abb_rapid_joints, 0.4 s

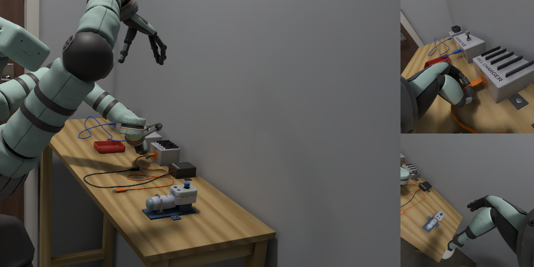R joints 162 61 -90 86 -110 119 -161, 456 -100 428, 0 0 -100, 100 0 0, 81, tips 13 -10 103, 18 89 104, 3 90 105. L joints 117 57 -115 89 -142 93 -45, 670 303 22, 50 0 -87, 1 -100 0, 0, tips 14 -30 90, 16 -46 92, 6 -37 62. Torso joints 142. Base. Camera -43 -1273 614, 49 83 -27, 87 -48 9
T_ROB_R: MoveAbsJ [162.3,61.0,-90.1,86.1,-109.9,118.9,-161.4], vmax, fine, tool0;
T_ROB_R: g_MoveTo 80.6;
T_ROB_R: Set_thumb [12.6,-10.3,103.3];
T_ROB_R: Set_index [17.8,89.0,104.3];
T_ROB_R: Set_middle [3.4,89.6,105.3];
T_ROB_L: MoveAbsJ [117.3,57.0,-115.5,89.1,-141.6,93.4,-44.9], vmax, fine, tool0;
T_ROB_L: g_MoveTo 0.0;
T_ROB_L: Set_thumb [14.4,-30.4,90.5];
T_ROB_L: Set_index [15.7,-46.2,92.1];
T_ROB_L: Set_middle [5.5,-36.7,62.1];
Set_torso [142.3];
Set_base [0.0,0.0,0.0];

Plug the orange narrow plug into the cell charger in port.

T_ROB_R: MoveAbsJ [162.0,60.9,-90.2,85.8,-109.9,118.7,-161.6], vmax, fine, tool0;
T_ROB_L: MoveAbsJ [116.6,55.7,-115.1,86.2,-141.0,92.7,-45.9], vmax, fine, tool0;
T_ROB_L: Set_thumb [15.8,-36.9,86.6];
T_ROB_L: Set_index [17.7,-36.1,86.9];
T_ROB_L: Set_middle [5.5,-36.7,59.6];
Set_base [0.0,-0.1,0.0];
